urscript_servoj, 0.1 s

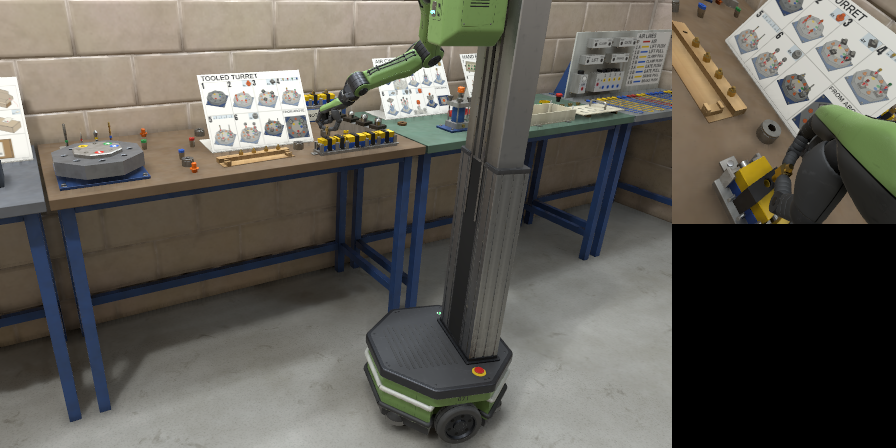R joints -27 43 102 -52 71, 343 -447 941, 5 -3 -100, 73 -68 6, 2, tips 18 34 106, 18 58 108, 7 45 63, -10 43 56. Torso joints 928. Base. Camera 750 1547 1472, -20 -89 -41, -98 21 3
servoj([-0.4719, 0.7559, 1.7886, -0.9050, 1.2465])
rq_move(249)
set_thumb([0.018, 0.034, 0.106])
set_index([0.018, 0.058, 0.108])
set_middle([0.007, 0.045, 0.063])
set_ring([-0.010, 0.043, 0.056])
set_torso([0.928])
set_base([0.000, 0.000, 0.0000])

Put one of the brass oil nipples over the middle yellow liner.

servoj([-0.4661, 0.7499, 1.7883, -0.9143, 1.2362])
rq_move(255)
set_thumb([0.020, 0.051, 0.096])
set_index([0.022, 0.041, 0.096])
set_base([0.000, 0.000, 0.0002])
